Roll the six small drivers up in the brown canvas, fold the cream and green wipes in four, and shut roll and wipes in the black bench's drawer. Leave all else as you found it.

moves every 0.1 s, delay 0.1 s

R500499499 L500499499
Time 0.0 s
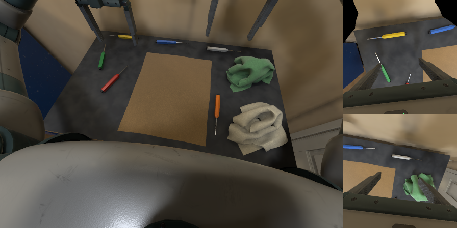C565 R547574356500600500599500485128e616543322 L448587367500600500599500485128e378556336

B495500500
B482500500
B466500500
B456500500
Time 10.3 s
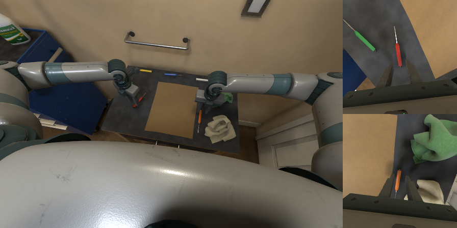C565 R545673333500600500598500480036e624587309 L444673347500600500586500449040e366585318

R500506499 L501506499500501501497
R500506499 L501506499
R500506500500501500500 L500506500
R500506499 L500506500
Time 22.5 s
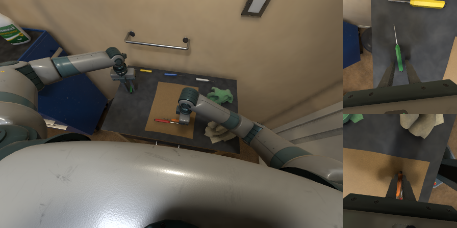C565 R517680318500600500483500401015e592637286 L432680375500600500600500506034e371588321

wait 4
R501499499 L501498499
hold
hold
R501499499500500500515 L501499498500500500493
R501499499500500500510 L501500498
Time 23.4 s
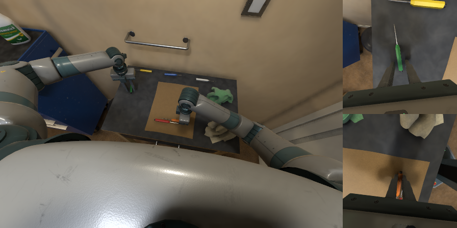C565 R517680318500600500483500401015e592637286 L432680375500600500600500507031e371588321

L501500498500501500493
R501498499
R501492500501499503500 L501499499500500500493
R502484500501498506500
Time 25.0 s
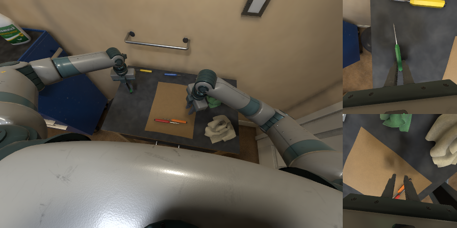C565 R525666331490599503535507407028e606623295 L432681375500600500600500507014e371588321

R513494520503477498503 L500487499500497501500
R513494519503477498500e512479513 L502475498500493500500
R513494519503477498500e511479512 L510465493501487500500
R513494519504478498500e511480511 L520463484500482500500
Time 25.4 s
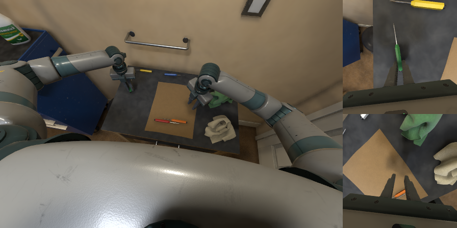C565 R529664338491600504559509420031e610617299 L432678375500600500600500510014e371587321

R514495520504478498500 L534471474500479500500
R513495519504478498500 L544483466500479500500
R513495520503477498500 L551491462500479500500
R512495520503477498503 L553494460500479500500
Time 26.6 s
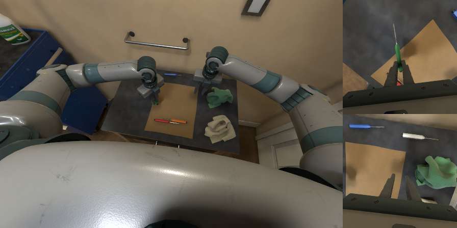C565 R540661360494599508599507491034e616599308 L480666341500600500565500576014e399604332

R507501518502478497500 L558504473500477500500e558527506
R506501518502477497500 L557504474500477499500e559526503
R505502517501477497500 L557504475500477499500e560526499
R505502517501477497500 L556505476501478499500e560531490
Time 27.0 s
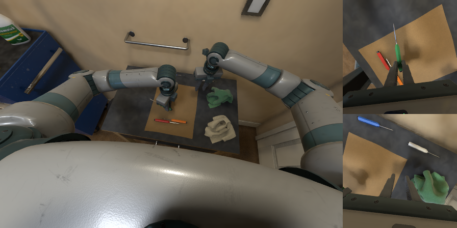C565 R543662366495600508598504518034e615596311 L499667332500600500542500591014e418613333

R504503517501478497500 L550510478501480499500e557542475
R504503517501478496500 L541516481501483500500e549549462
R503503517502478496500 L526523487500489500500e531540465
R503503517502477496500 L512526493
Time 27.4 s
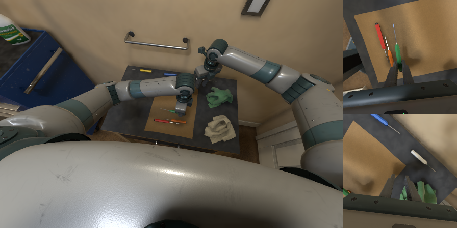C565 R544663371496600508591500540034e613593313 L514670326500600500522500597014e432624327

R503504517501477497500 L503525498
R503504518501477497500 L500519500
R503504518501478497500 L499512499
R503504517501478496500
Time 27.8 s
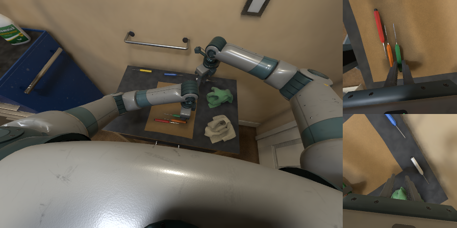C565 R545665378498600508575496566034e610591317 L518679325500600500518500598014e435631320

R503503517501478496500
R503503517501477496500
R503503517501477496500e489492509
R504504517501477496500e489492509
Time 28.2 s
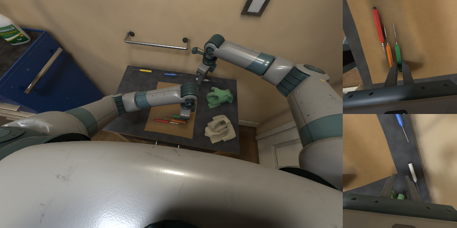C565 R546666384500600508558493581034e607589319 L518680325500600500518500598014e435631319

R504503518502478497500e490493508
R503504518501478497500
R503508520501480497500
R504513522501482498500
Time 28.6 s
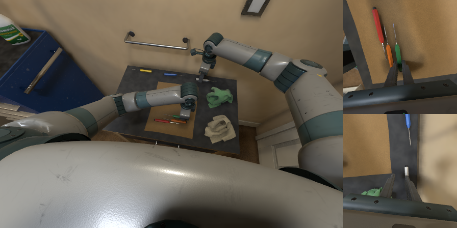C565 R548669391501600510531491595034e603586322 L518680325500600500518500598014e435631319

R504514520501487498500
R503512516501491499500
R502507510501495499500
hold
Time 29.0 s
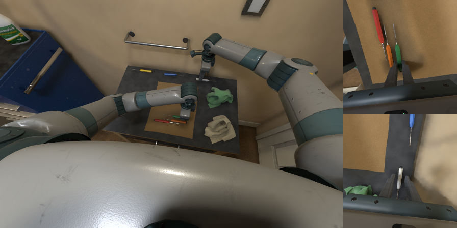C565 R549673397502600510517490598034e599587324 L518680325500600500518500598014e435631319

hold
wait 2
L500499500
hold
R498498499
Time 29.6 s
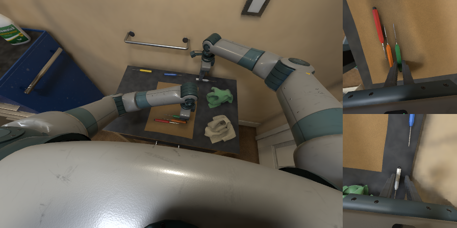C565 R549674398502599511514489598034e598588324 L518680325500600500518500598014e435631319

hold
hold
hold
R500499499
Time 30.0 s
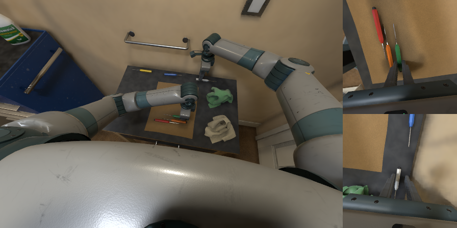C565 R549674398502599511515489598034e597588324 L518680325500600500518500598014e435631319

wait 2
R499506498 L499499499500499500515
R498512498500500500496 L499499499500499500507
R497518497499499500500
R497518498 L500498499
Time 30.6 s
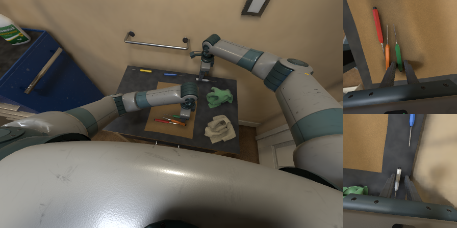C565 R549676398502599511514489598029e597589324 L518680325500600500517500598021e435631319

R498512498 L500491499500501497500
R499505499500500500493 L499483499500502494500
R500501499 L497472501500505491500
R499500499501500500493 L494467503499507489503
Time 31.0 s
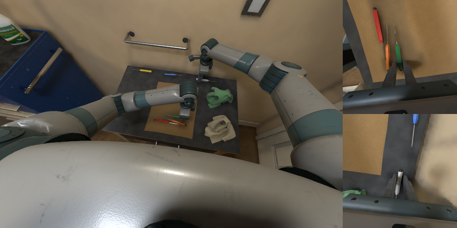C565 R548680398502600510514490599023e595591324 L518678325502600500518500598021e434631319

R499500499 L486471509500513491500e469484512
R500500499500500500494 L478480514502517494500e465480514
L473488518504521498500
R500499499500500500494 L471492519504522499505
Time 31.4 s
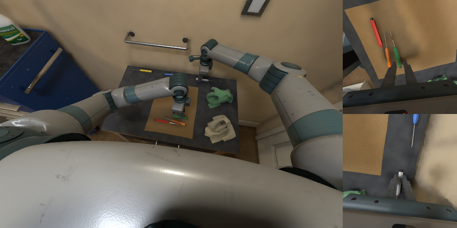C565 R548681398501599510514490599015e595591324 L514669327513599499530497595024e424627323

L471493520505523500500
L470493520505523500500
L470493520505523500500
L470494520505523500505
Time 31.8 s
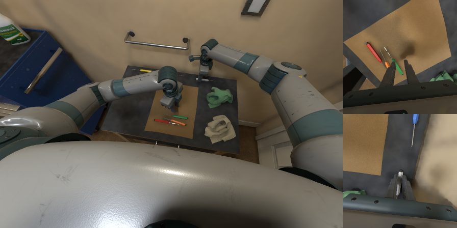C565 R548681398501599510514490599015e595591324 L503666335514599502557491582029e410618326

L470494520505523500500
L470494520505523500500
L470493520504523500500
L471493521505522500505
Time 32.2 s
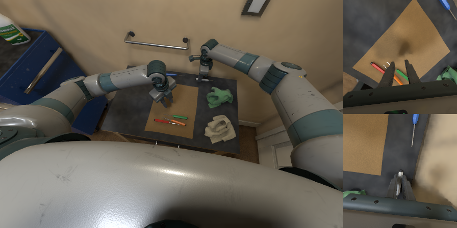C565 R548681398501599510514490599015e595591324 L493664342515599504577486562034e399611327

L471493521505522500500e470475500
L471494521506522500500
L472494521506523500500
L473495522506522500504
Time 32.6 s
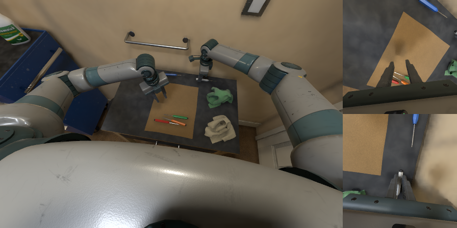C565 R548681398501599510514490599015e595591324 L483662349516599506590483539039e389603326

L475496523507522499500
L475497524508522499500
L476497525509522499500
L477497526510521499500
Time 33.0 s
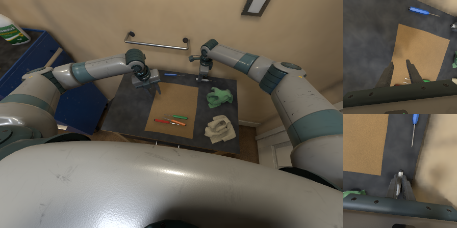C565 R548681398502599510514490599015e595591324 L474661358519598509597480513043e380597324

L479498527510521498500
L481500528511520498503
L482500529512520498500
L483501529513520497500
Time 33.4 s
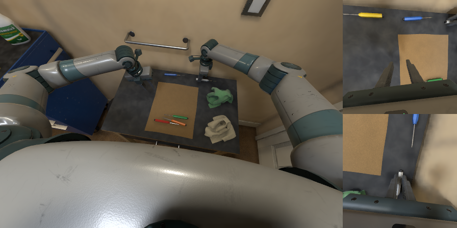C565 R548681398501599510514490599015e595591324 L467661367524596515597478486046e373593320

L485501529513519497500
L486502530513519497500
L488502530513519496500
L487503530514519496500
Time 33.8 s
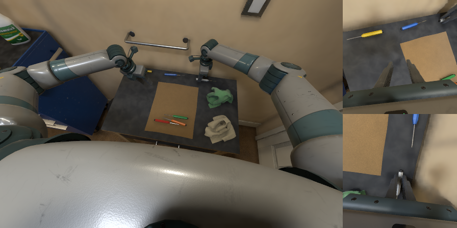C565 R548681398501599510514490599015e595591324 L462662377532592523590479461046e368590317

L488503530514518496500
L488502530514518496500e493496495
L488502530514518496500e495496497
L488502530514519496500e496497498
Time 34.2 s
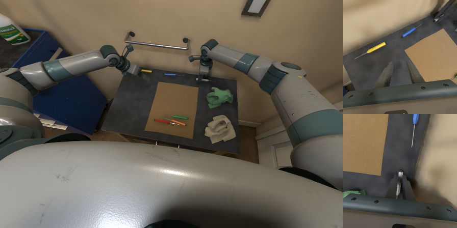C565 R548681398501599510514490599015e595591324 L458664387540587528579482442046e366589314

L487502529514519496500e499500499
L487502529514518496500e502504500
L487502529514518496500e505506502
L488502529515518496500
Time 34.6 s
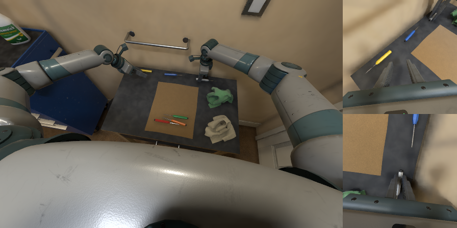C565 R548681398501599510514490599015e595591324 L454664397551580531564488424046e365588314

L488502529515519496500
L490503528514518496500
L498509525511514497500
L508514521508510498500
